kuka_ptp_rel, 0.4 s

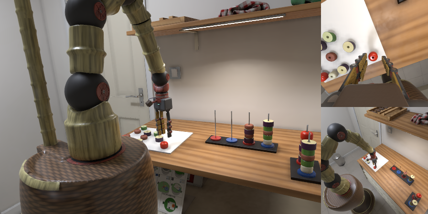R joints -13 10 41 101 -1 28 25, 495 109 96, 1 -1 -100, -18 -98 1, 50. Torso joints 310. Base. Camera -320 -594 482, 73 65 -23, 65 -76 -8

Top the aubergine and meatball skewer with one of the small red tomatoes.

PTP_REL {A1 -0.89, A2 1.17, A3 0.95, A4 -0.25, A5 0.02, A6 -1.90, A7 0.88}
